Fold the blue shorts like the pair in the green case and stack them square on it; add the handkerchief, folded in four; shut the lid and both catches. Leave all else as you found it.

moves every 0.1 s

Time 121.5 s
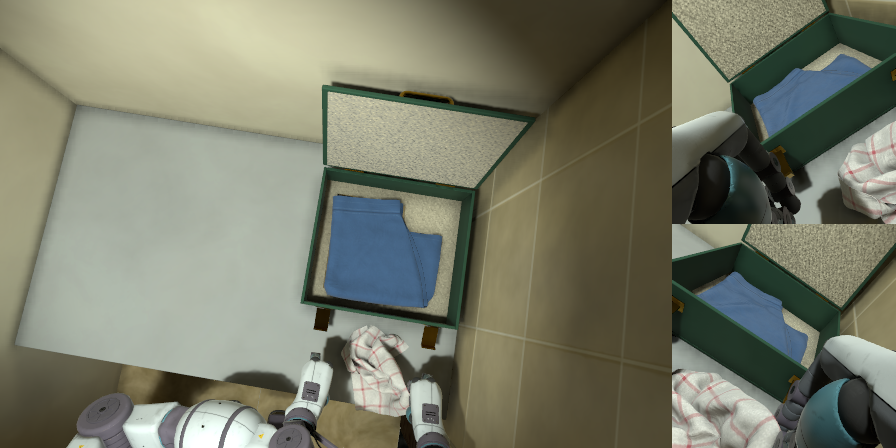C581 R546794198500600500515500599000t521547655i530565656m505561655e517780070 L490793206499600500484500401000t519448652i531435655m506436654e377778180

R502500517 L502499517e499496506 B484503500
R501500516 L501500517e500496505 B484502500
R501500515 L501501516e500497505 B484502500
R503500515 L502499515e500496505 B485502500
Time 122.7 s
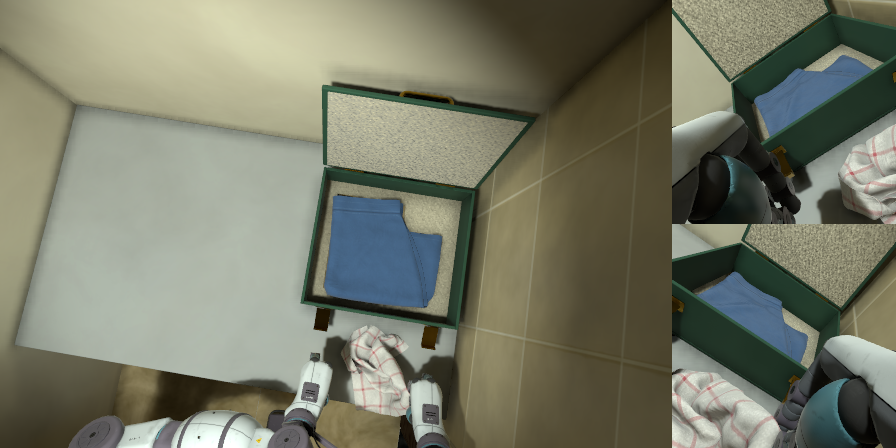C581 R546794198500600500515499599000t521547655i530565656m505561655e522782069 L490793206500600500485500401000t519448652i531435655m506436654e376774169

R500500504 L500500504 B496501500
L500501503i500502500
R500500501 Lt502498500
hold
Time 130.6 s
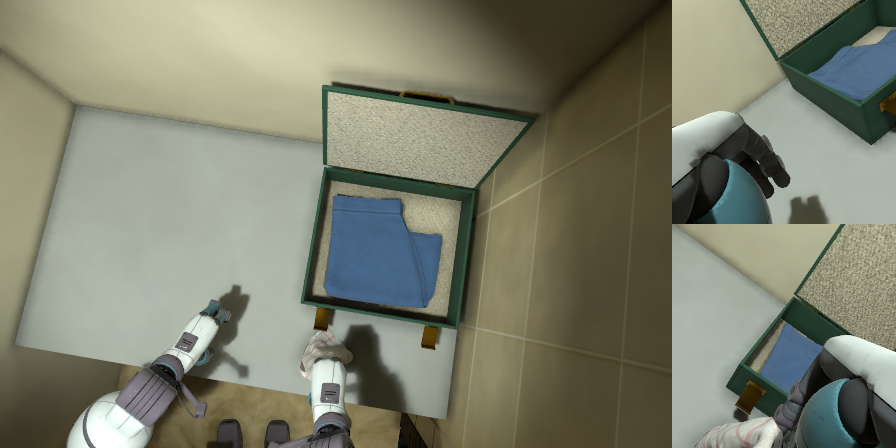C581 R493767209499599490510510599000t521548655i530565656m505561655e537777108 L428789230505600498468500405061t522483653i530401654m506402655e342789139

R480500503501499500500 L481500504
R475499504 L477500504500500499500
R472499504 L475499504
R471499504 L475499505
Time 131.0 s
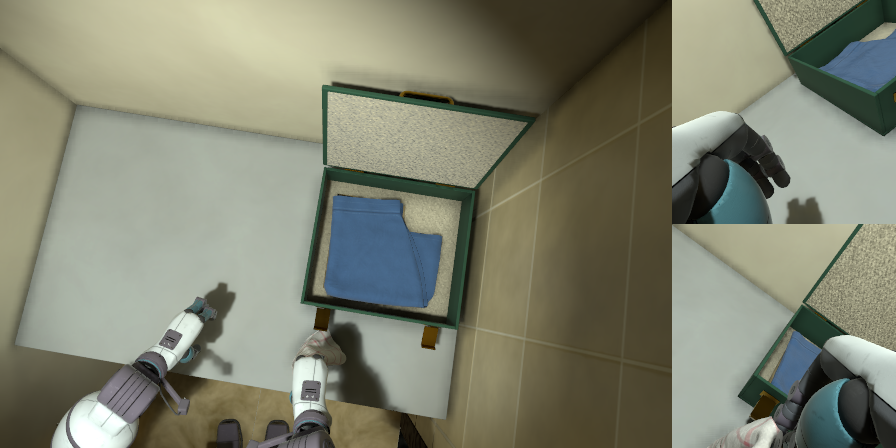C581 R485766210499600491509509599000t521548655i530565656m505561655e533779114 L421789231505600498468500405061t522483653i530401654m506402655e335788137

R472499505501499500500 L476500505
R472499505 L475500505500500499500
R472499504501499500500 L475500505
R472499504 L475499506
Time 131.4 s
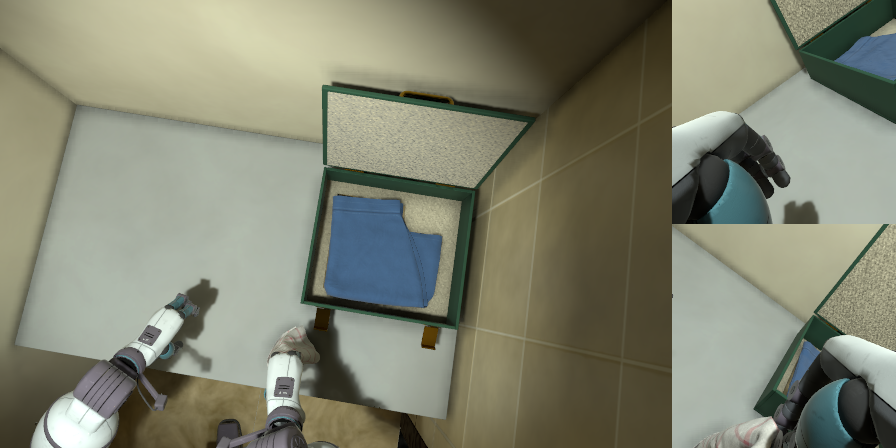C581 R472766212499600492508508599000t521548655i530565656m505561655e527781122 L409789234506600498468500405061t522483653i530401654m506402655e327787135

R472499504 L475498506
R472498505501499500500 L475499506500500499500
R472498504 L476499506
R472498504501499501500 L475499506
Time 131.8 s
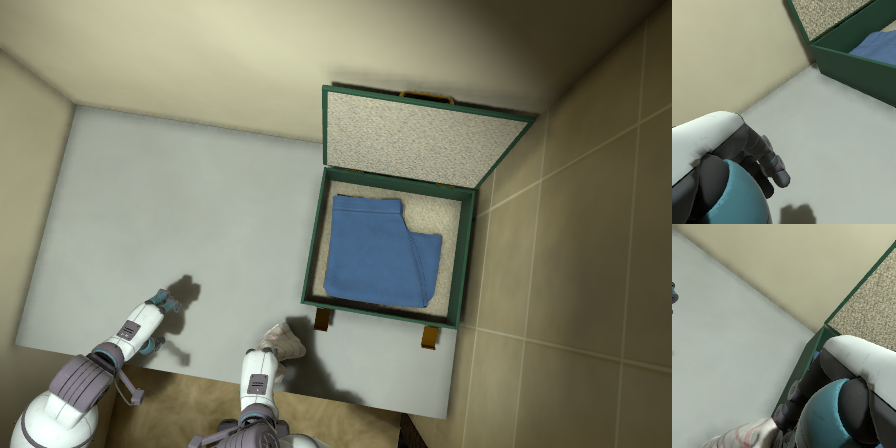C581 R461765213500600493507507599000t521548655i530565656m505561655e520783129 L400789236507600498468501405061t522483653i530401654m506402655e320785133

R472497504502499501500 L476498506
R473496505502499500500 L476498506500501499500
R475494508503500500500 L477497507
R477492511504500500500 L479497507500502500500
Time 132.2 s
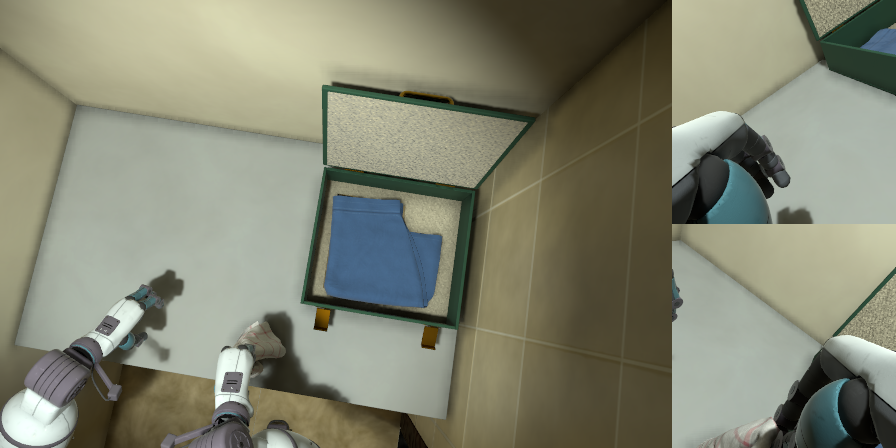C581 R449764215500600496506504600000t521548655i530565656m505561655e512784136 L390788238508600498467501406061t522483653i530401654m506402655e313783132

R480490515504500500500 L482497507
R483489519504500500500 L484497507500502500500
R486488521504500500500 L486497507
R488487522503500500500 L487496506500502500500
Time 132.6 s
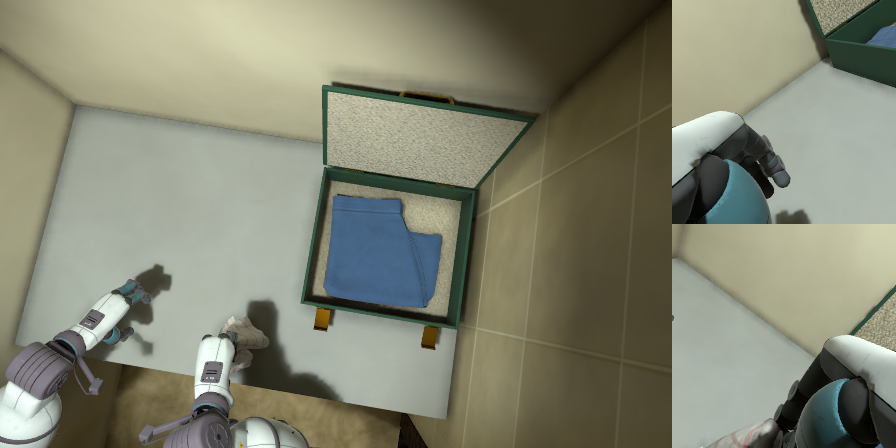C581 R440759224500600502507498600000t521548655i530565656m505561655e505783145 L381786242508600498464501407061t522483653i530401654m506402655e309780133

R490487521503500500500 L488496506
R491486522503500500500 L489496505500501500500
R492485522504500500500 L491497505500501500500
R494485522504500500500 L492496505500502500500
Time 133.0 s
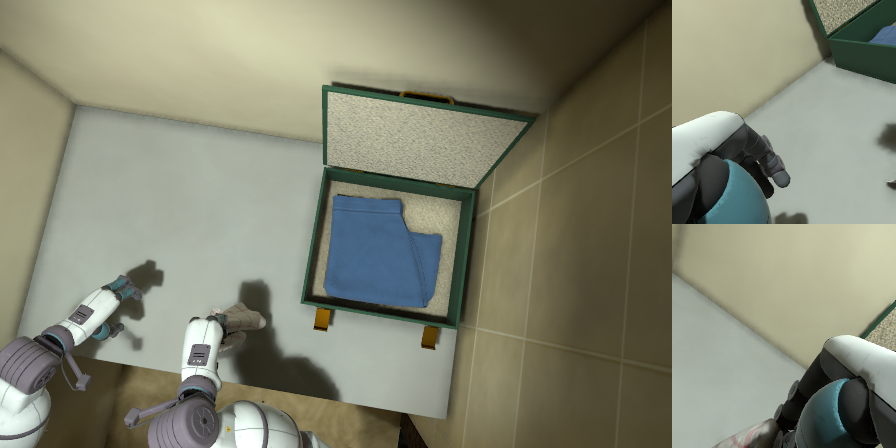C581 R436753233500600506507494600000t521548655i530565656m505561655e500780155 L377785244508600498462501407061t522483653i530401654m506402655e306778134

R495485522504500500500 L493496505500502500500
R495484522504500500500 L493496504500502500500
R496483521504500500500 L494496504500502500500
R498482521505500500500 L495495504500502500500
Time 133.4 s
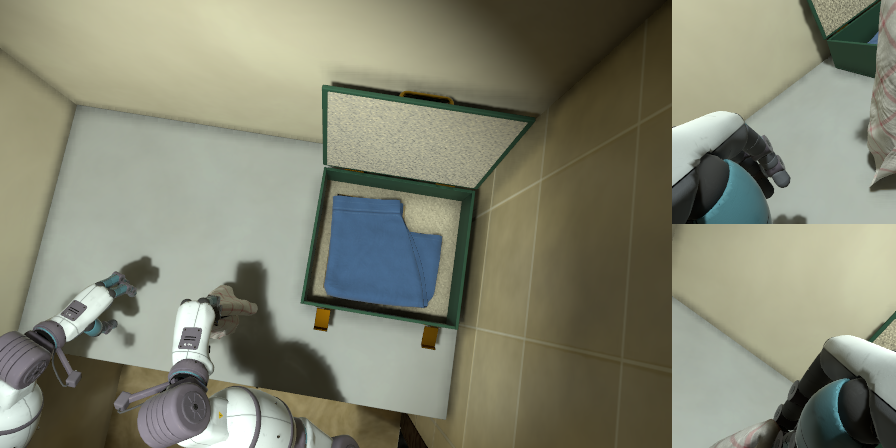C581 R434747242500599511507489599000t521548655i530565656m505561655e497776163 L374783245508600497460501408061t522483653i530401654m506402655e304776136

R500481520505500500500 L497495504500502500500
R500481519505500500500 L498495504500502500500
R500480519506500499500 L498496503500502500500
R500480518506500499500 L498495503500502500500
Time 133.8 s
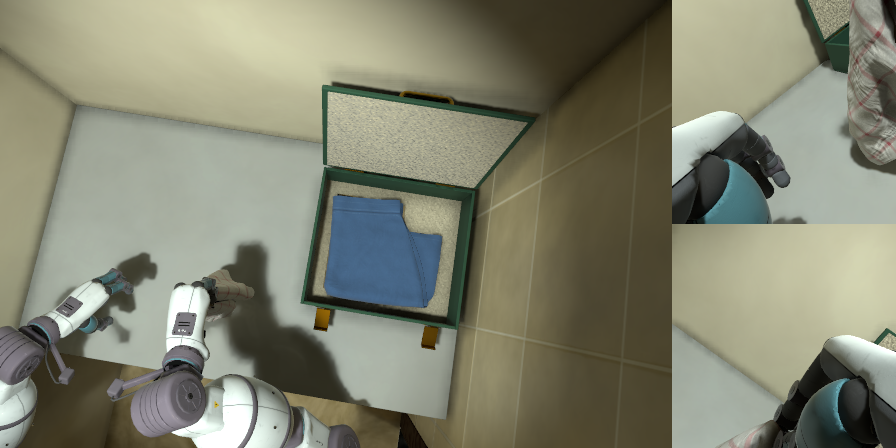C581 R434738252501598519506481598000t521547655i530565655m505561655e496772169 L373781247507600497457500410061t522483653i530401654m506402655e303775138

R501479518506500500500 L498495503500502500500
R501479517505500500500e502488514 L498495503500503499500
R501479517505500500500 L498496502
R501479516506500500500 L499496502500502500500
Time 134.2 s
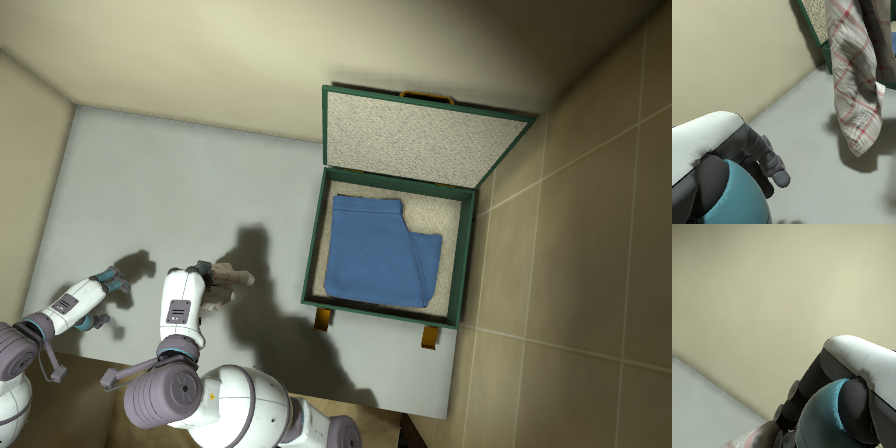C581 R434730258502597525506475597000t521547655i530565655m505561655e496767175 L372779248508600497454501411061t522483653i530401654m506402655e302773139

R501483512505500500500 L500496501500502500500
R502487508503500500500
R501493504502500500500 L500498500500501500500
hold
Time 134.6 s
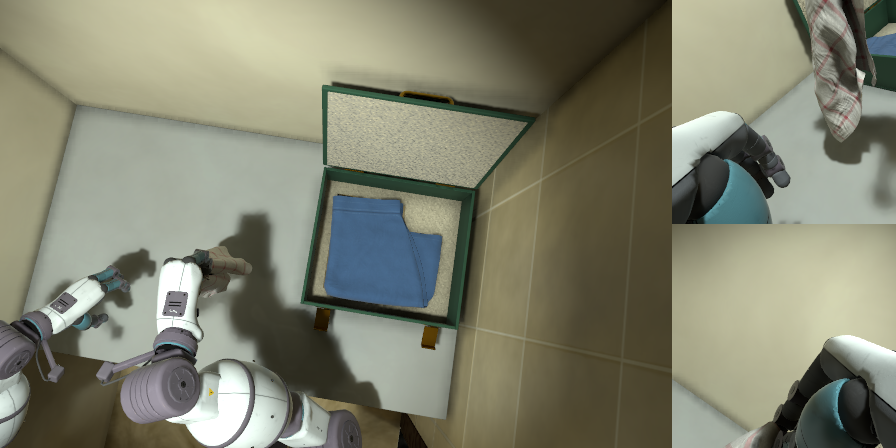C581 R435723264502595531506469595000t521547655i530565655m505561655e496764178 L372778249508600496452501412061t522483653i530401654m506402655e301773140

R500500500
hold
hold
hold
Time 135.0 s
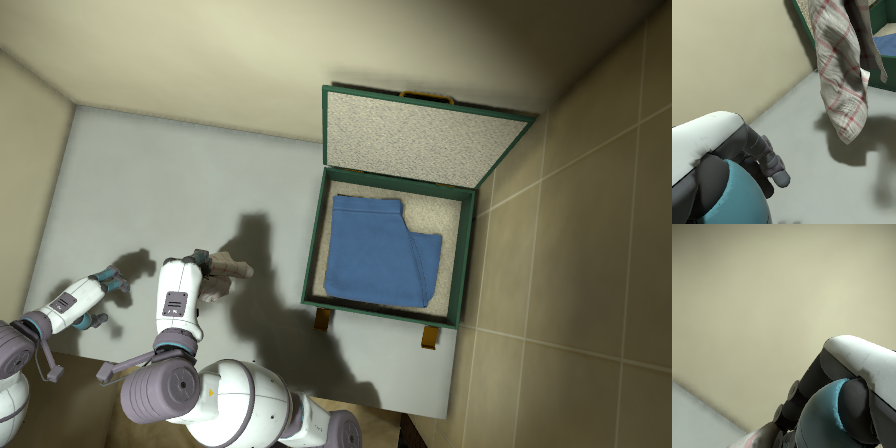C581 R435723264502595531506469595000t521547655i530565655m505561655e496764178 L372778249508600496451501413061t522483653i530401654m506402655e301772140

hold
hold
hold
hold
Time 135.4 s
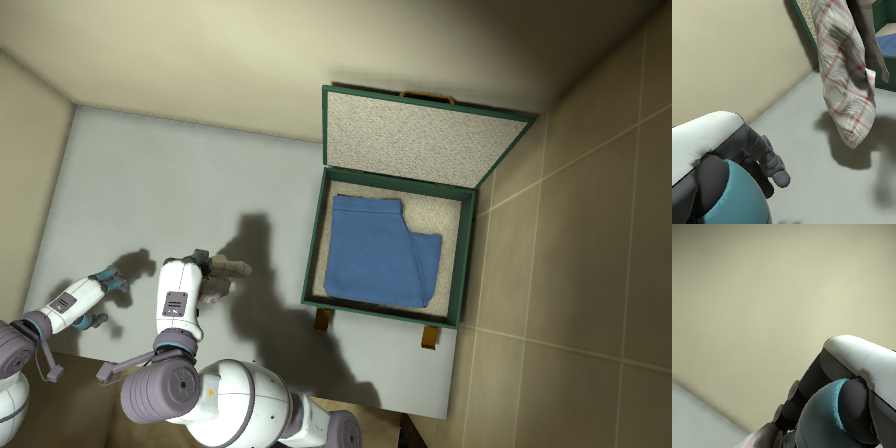C581 R435723264502595531506469595000t521547655i530565655m505561655e496764178 L372778249508600496451501413061t522483653i530401654m506402655e301772140

hold
hold
hold
hold
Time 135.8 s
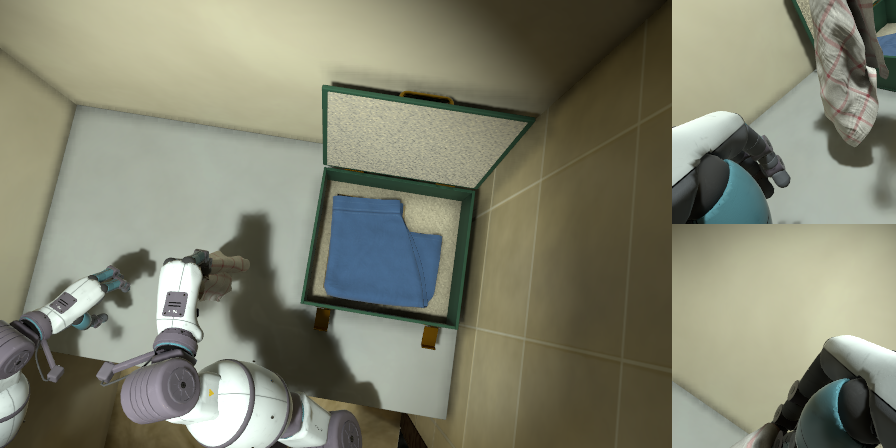C581 R435723264502595531506469595000t521547655i530565655m505561655e496765178 L372778249508600496451501413061t522483653i530401654m506402655e301772140

hold
hold
hold
hold
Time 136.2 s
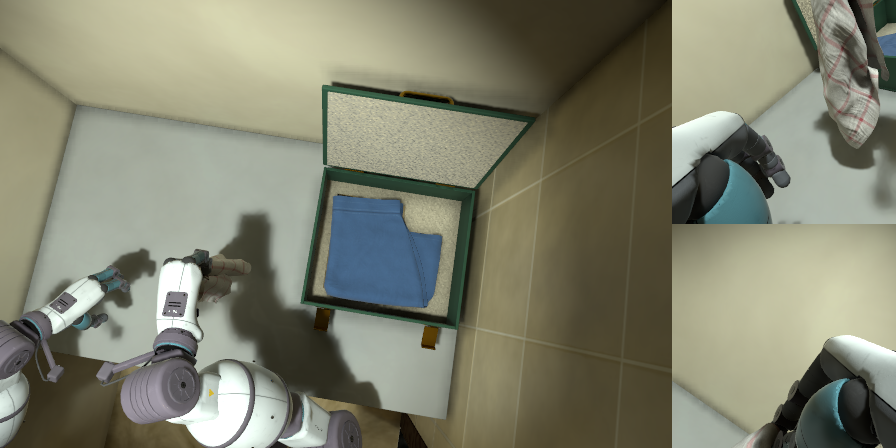C581 R435723264502595531506469595000t521547655i530565655m505561655e496765178 L372778249508600496451501413061t522483653i530401654m506402655e301772140

hold
hold
hold
hold
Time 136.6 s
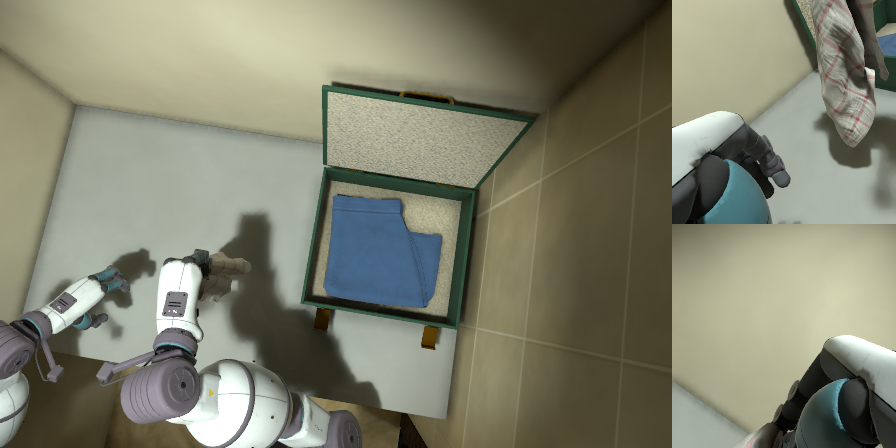C581 R435723264502595531506469595000t521547655i530565655m505561655e496765178 L372778249508600496451501413061t522483653i530401654m506402655e301772140

hold
hold
hold
hold
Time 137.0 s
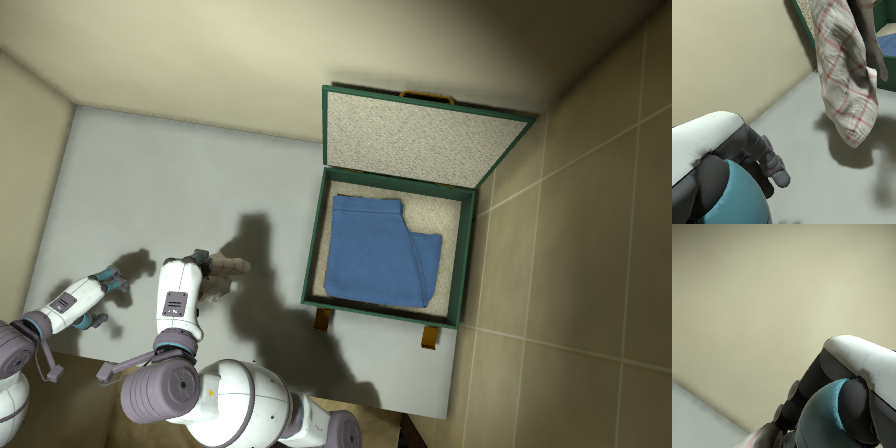C581 R435723264502595531506469595000t521547655i530565655m505561655e496765178 L372778249508600496451501413061t522483653i530401654m506402655e301772140

hold
hold
hold
hold
Le490493502
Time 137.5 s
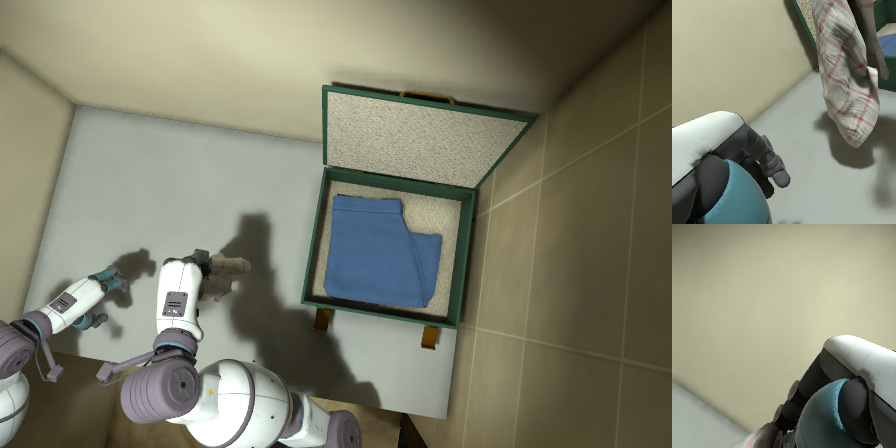C581 R435723264502595531506469595000t521547655i530565655m505561655e496765178 L372778249508600496451501413061t522483653i530401654m506402655e301772140

Le478483504
Le472476506
L499499500e472474506
Le473474506
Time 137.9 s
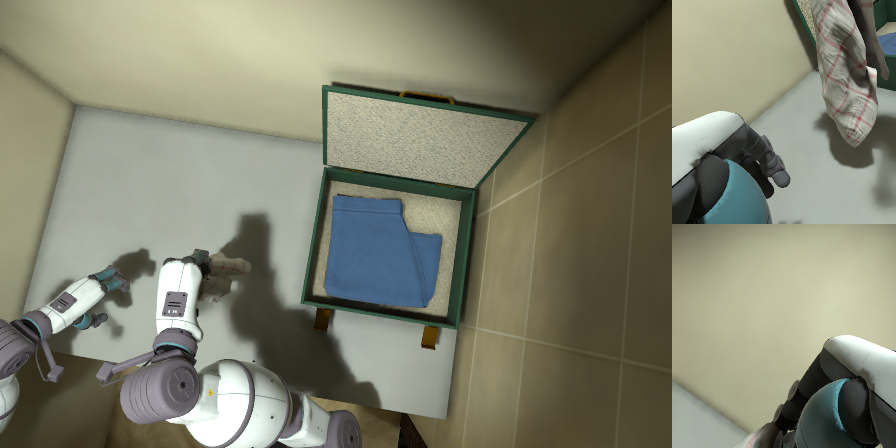C581 R435723264502595531506469595000t521547655i530565655m505561655e496764178 L371778249507600496451500413061t522483653i530401654m506402655e291764143

L500500500e475473506
Le477473506
R499499501 L500499501
hold
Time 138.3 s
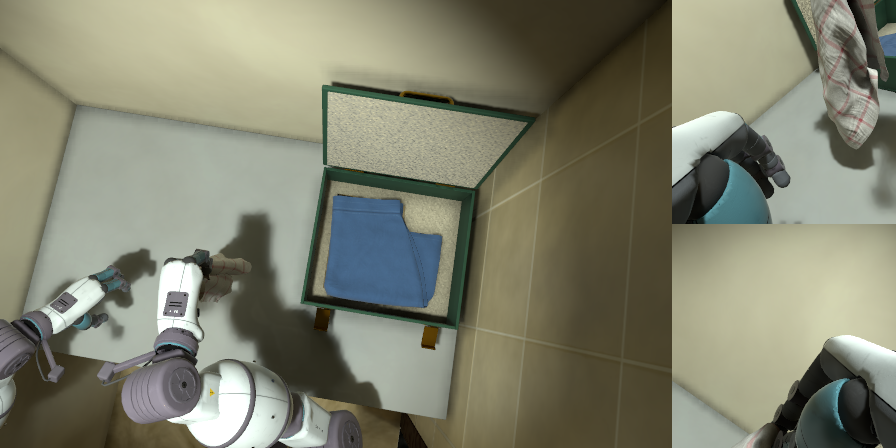C581 R435723264502595531506469595000t521547655i530565655m505561655e496765178 L372778249508600496451501413061t522483653i530401654m506402655e287760143

hold
L500500500
hold
hold
